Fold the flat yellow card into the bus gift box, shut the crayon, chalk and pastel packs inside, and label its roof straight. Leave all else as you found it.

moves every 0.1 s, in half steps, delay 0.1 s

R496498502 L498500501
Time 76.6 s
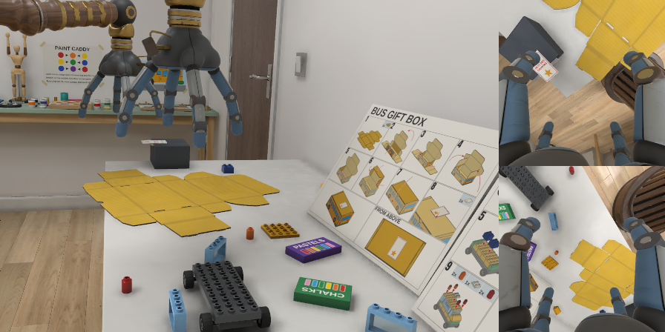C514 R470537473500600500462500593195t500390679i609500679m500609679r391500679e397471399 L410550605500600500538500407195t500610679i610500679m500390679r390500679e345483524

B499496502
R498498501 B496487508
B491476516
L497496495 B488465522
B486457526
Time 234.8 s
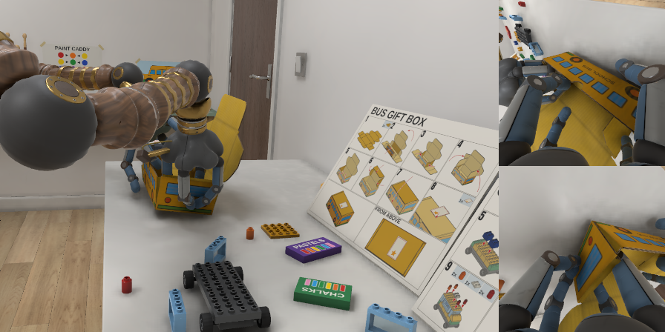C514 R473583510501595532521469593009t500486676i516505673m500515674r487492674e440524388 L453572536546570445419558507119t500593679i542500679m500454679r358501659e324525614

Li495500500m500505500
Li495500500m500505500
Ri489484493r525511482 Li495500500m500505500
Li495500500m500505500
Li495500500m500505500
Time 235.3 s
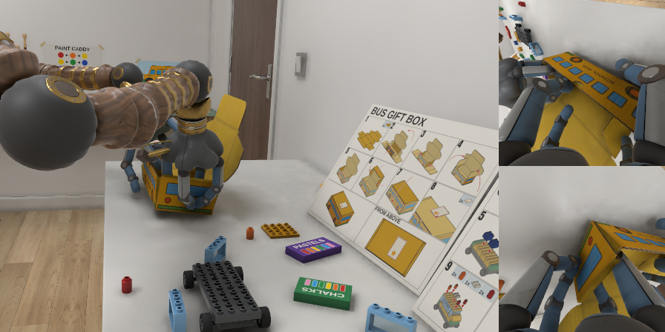C514 R473583510501595532521469593009t500486676i517505674m499515674r487492674e440524388 L453572536546570445419558507112t500593679i535500679m500461679r358501659e324525614

Li495500500m500505500
Ri490483494m493482488 Li495500500m500505500
Li495500500m500505500
Li495500500m500506500
Li494500500m500506500
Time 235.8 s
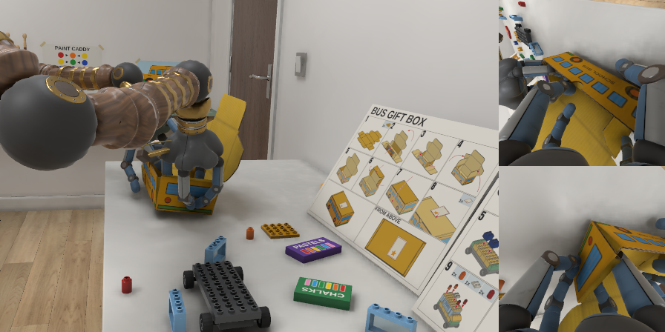C514 R473583510501595532521469593009t500486676i517505674m499515674r487492674e440524388 L453572536546570445419558507105t500593679i528500679m500469679r358501659e324525614

Ri491482494m492482488r525512482 Li494500500m500506500
Li494500500m500506500
Li494500500m500506500
Li494500499m500506499
Li494500499m500506499
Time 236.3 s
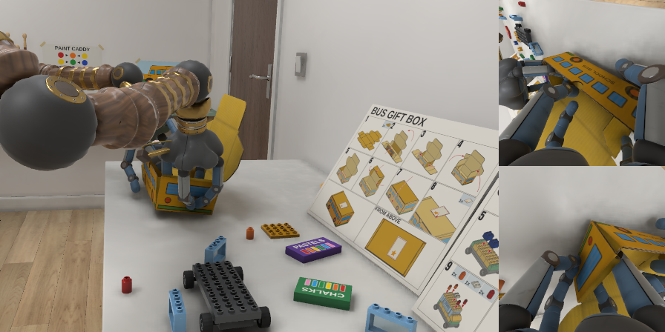C514 R473583510501595532521469593009t500486676i517505674m499515675r487492674e440524388 L453572536546570445419558507097t500593679i520500679m500477679r358501659e324525614

L495500498t500486501i510500503m500489503r541499518
Rm491482487r526513481 L482498509t500486500i553500502m500446501r575499517
L465496520i560500500r583499514
L451490519r582499508
Rt500519489i482497488m500480487r522508486 L447484514i525500497m500478497r577498504e459498512
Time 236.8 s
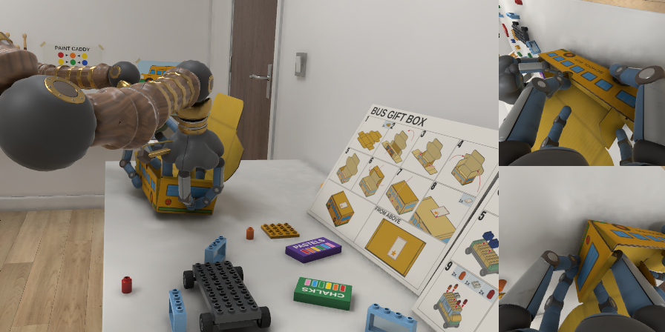C514 R473583509501595532521469593009t500485677i517503674m500515674r488492674e440524387 L450572541547571447419558506119t500581679i555500683m500443682r381501669e319525615

L450470517t500496500i510500498r574501501
L457452520t500495500i498500499m500503499r541505507
Rt500520488i483498489m496482488 L462436522t500494500i496500499m500504499r513508504
L469430527t500499500r484506501e486466525
Rt500518488i485494491m497481487r521506485 L482448521t500502500i495500500m500505500r477501499
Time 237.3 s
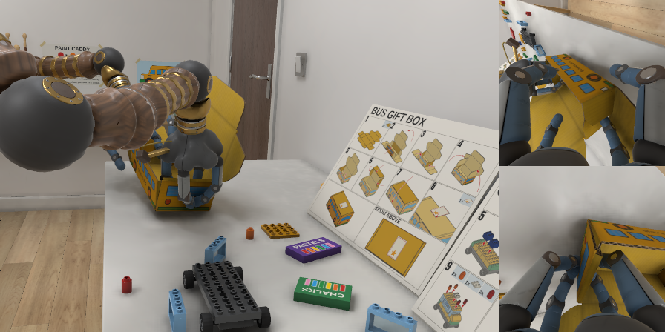C514 R472583510500594534520467592007t500486677i515504672m501514674r489494674e439524388 L438561548546570445419558506134t500580679i575500679m500427679r433499680e307521620

L492472511i495500500m500505500r487500498
L496486502t500501500i495500500m500505500
L499488503i495500500m500505500
L502494499i495500500m500505500r499500500
L503500496i495500500m500505500
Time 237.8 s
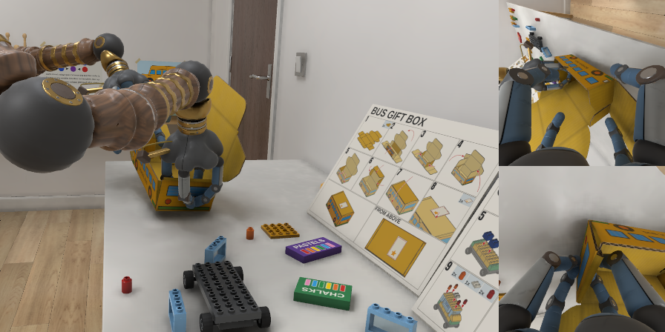C514 R472583510500594534520467592008t500487677i515504673m501514674r489495674e439524388 L436553552545569443419558507130t500582679i569500679m500433679r409500679e306517623

Ri486493491 L502504495i495500500m500505500
L502504495i495500500m500505500
L502504495i495500500m500505500
Ri486492491m496481487r521506485 L503502494i495500500m500505500
L503502494i495500500m500505500
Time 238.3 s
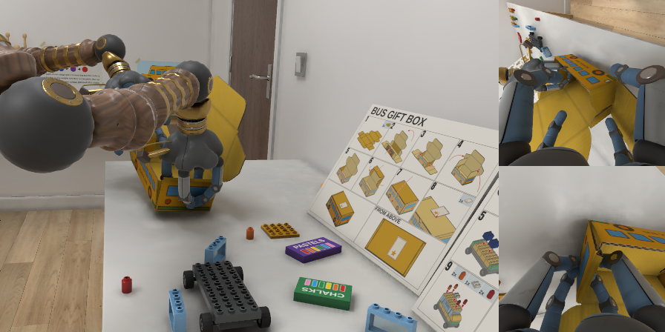C514 R472583510500594534520467592008t500487677i515504673m501514674r489495674e439524388 L437554550544569443419558507123t500582679i562500679m500440679r409500679e308518623

L503504494i495500500m500505500
L502504495i495500500m500505500
Ri487491492r522507485 L502504495i495500500m500505500
L503504494i495500500m500505500
L503504494i495500500m500505500
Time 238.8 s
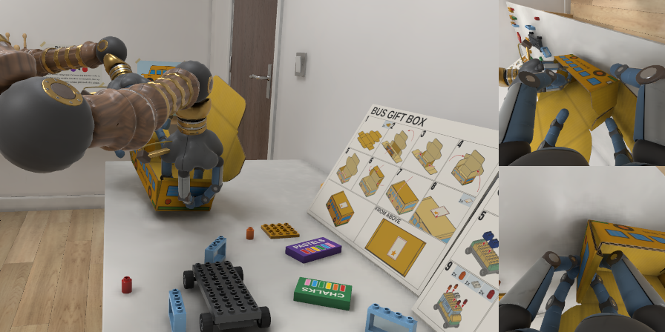C514 R472583510500594534520467592008t500486677i515504673m501514674r489495674e439524388 L439555549544569443419558507116t500582679i555500679m500447679r409500679e309518622

L502504495i495500500m500505500
L502504495i495500500m500505500
L502502495i495500500m500505500
Rt500519487i487490492m495481487r522508484 L502502495i495500500m500505500
L503504494i495500500m500505500
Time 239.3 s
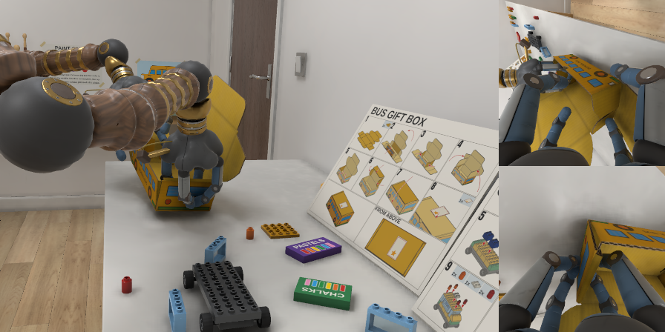C514 R472583510500594534520467592008t500486677i515504673m501514674r489495674e439524388 L440557548544569443419558507108t500582679i548500679m500454679r409500679e310519621

L503504494i495500500m500505500
L503504494i495500500m500505500
L502504495i495500500m500505500
Ri487489492m494481486 Li495500500m500505500
Li495500500m500505500
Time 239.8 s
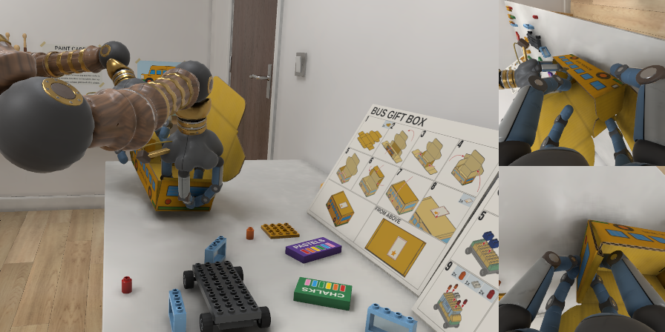C514 R472583510500594534520467592008t500487677i515504673m501514674r489495674e439524388 L441558546544569443419558507101t500582679i541500679m500461679r409500679e312520620

Li495500500m500505500
Ri488488493m494481487r522509484 Li495500500m500505500
Li495500500m500505500
L499498498i495500500m500505500
Li495500500m500505500
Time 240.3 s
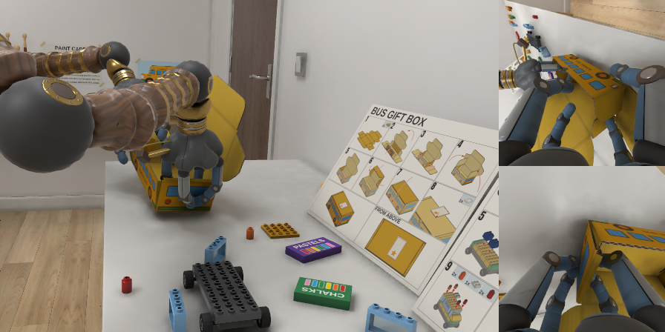C514 R472583510500594534520467592008t500487677i515504673m501514673r489495674e439524388 L441558546544569443419558507094t500582679i533500679m500468679r409500679e312520620

Li495500500m500505500
Li495500500m500505500
Li495500500m500505500
Ri488487493 Li495500500m500506500
Li495500500m500506500
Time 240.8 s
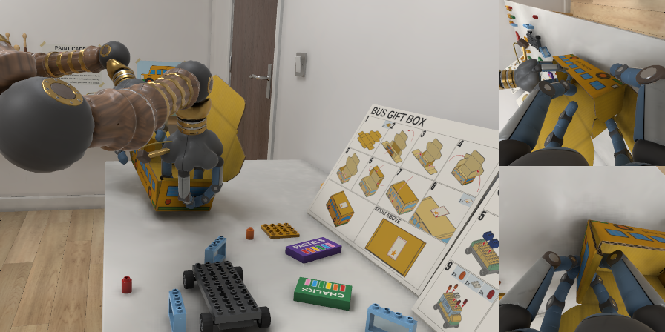C514 R472583510500594534520467592008t500487677i515504673m501514673r489495674e439524388 L442558546544569443419558507087t500582679i526500679m500475679r409500679e312520620

Li494500500m500506500
Ri489486493m493481488r523510484 Li494500500m500506500
Li494500500m500506500
Li494500499m500506499
Li494500499m500507499
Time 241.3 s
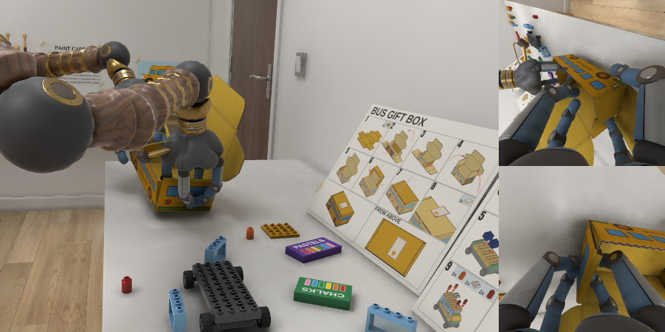C514 R472583510500594534520467592008t500487677i515504673m501514674r489495674e439524388 L442558546544569443419558507079t500582679i519500679m500484680r409500679e312520620

Li494500499m500506499
Li495500500m500505500
Li495500500m500505500
Li494500500
Rt501520487i489485494r523511483 Li493499499m501504499
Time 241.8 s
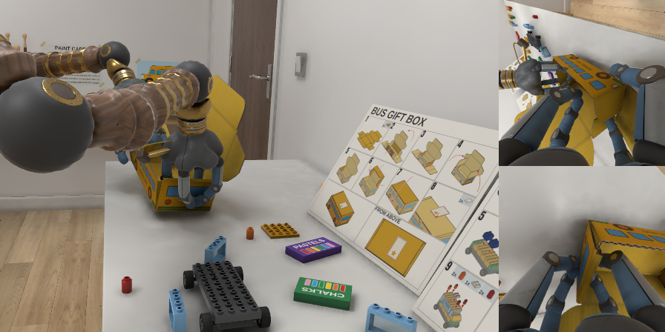C514 R472583510500594534520467592008t500487677i515504673m501514674r489495674e439524388 L442558546544569443419558507072t500582679i512501680m499490680r409500679e312520620

Lt500489500i488499493m501512493r513500501
Lt500479499i477499484m502524484r527500501
Lt500471497i468498475m503534474r540500498
Rt501520486m492482487 Lt500475496i468495478m505530478r535500496
Lt500479495i469491483m509528483r527500494
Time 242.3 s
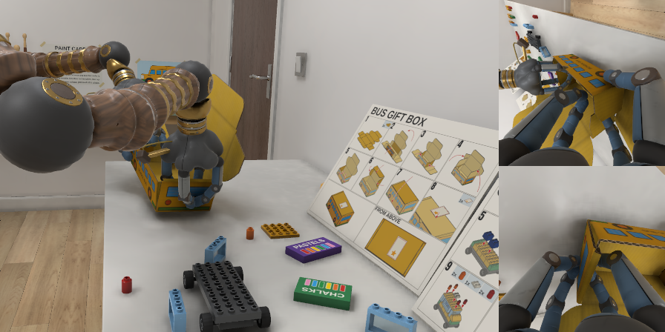C514 R472583510500594534520467592008t500487677i515503673m501514674r489495674e439524387 L442558546544569443419558507042t500563678i502509675m491501674r432500680e312520620

Lt500483496i471488486m512527486r517500495
Lt500486496i472488484r511500496
Ri490484493m492482488 Lt500487497i470489479m515529481r508501498
Lt500487496i471488477m516529479r508504498
Li474486480m518527481
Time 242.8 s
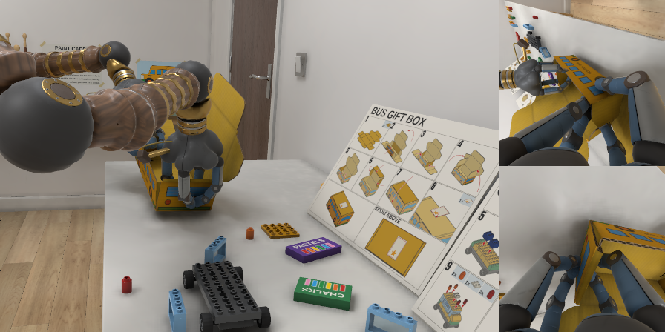C514 R472583510500594534520467592007t500487677i515504673m500514673r488495674e439524388 L441558546544569443419558507021t500547675i493513674m482506675r457497674e312520620

Rr524512482 Lt500491498i482493488m510519488r505503499
Lt500498499i497497498m504503498r500501500
L498496501t500500499i502499501m501498501r498500500
Lt500501500m502497502r498500500
Ri490483494m492483489r524513482 L496498502t500501500i505498503m503496502r498500500
